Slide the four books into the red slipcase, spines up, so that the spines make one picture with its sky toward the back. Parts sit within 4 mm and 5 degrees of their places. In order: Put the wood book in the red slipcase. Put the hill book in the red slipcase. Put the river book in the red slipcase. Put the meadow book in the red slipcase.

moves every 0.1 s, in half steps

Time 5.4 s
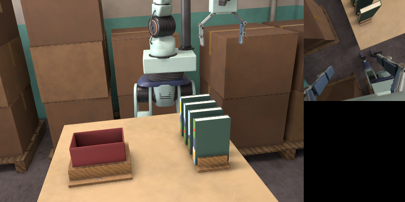C522 R566556527499600500400499499138e522457597

hold
B501498500
B505493500
B511486500
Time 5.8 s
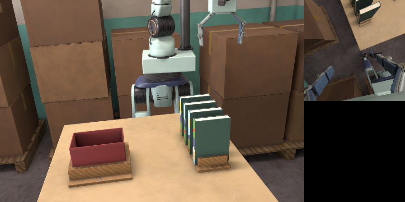C522 R564556526499600499400499499138e521457596

B516480500
B520474500
B523471500
B525468500
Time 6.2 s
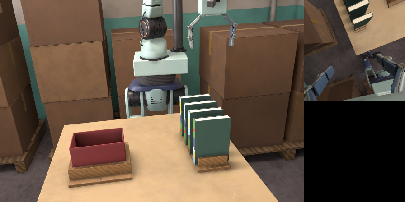C522 R553556517499600499400499499138e510457588

B526466500
B526466500
B524469500
B521473500
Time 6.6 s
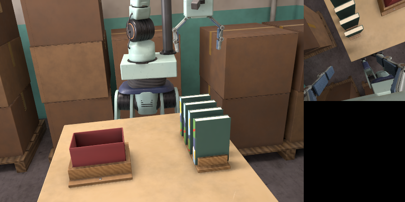C522 R538556505499600500400499499138e496457576

B518477500
B514482500
B509489500
B504495500
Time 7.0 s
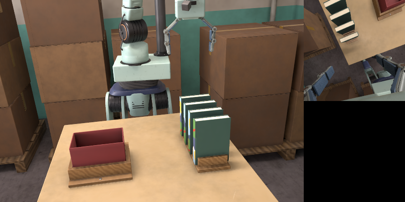C522 R531556500499600500400499499138e487457570

hold
hold
hold
hold
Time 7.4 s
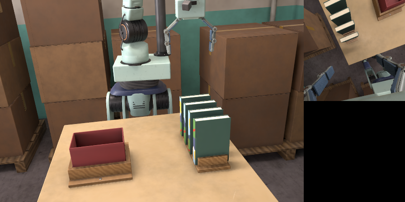C522 R532556500499600500400499499138e487457570

R496502495502506499461
R494506492504512499460
R488510486510522499460
R483514480516530497500
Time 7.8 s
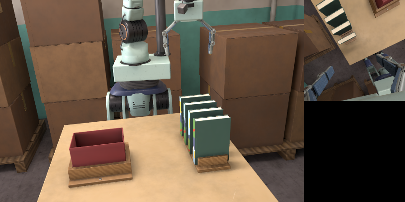C522 R530557498500600505401500512138e488458567

R475520474526540494500
R468526469531548490460
R466532463535552486460
R462536461539552480460
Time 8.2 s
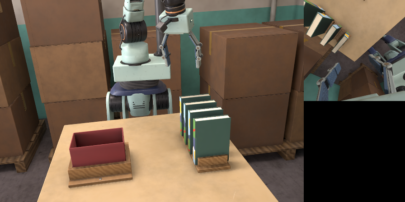C522 R523563491515595527412501547093e490463553

R458542454537550476460
R456546448535550473460
R458550444531550471468
R461552441528550468500
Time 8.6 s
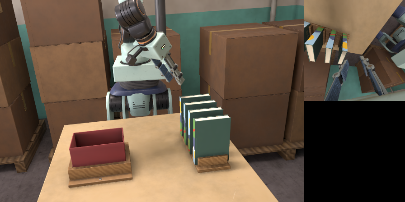C522 R514574480547580538436501577039e485473532

R465552438524552464500
R470552436520552462500
R479552439517548462500
R488552442513542466500
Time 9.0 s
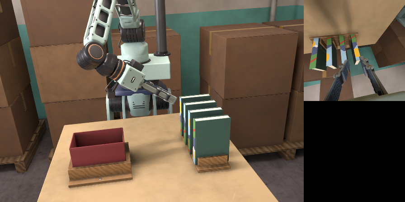C522 R508584468576559528465501594040e471489516

R495546451508536472500
R500536463506528479500
R503526476504518486500
R506518485501510492500
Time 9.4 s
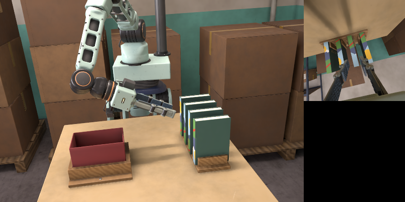C522 R508593459589543513486499599040e463500509

hold
R503502500
hold
R500500500500500500500
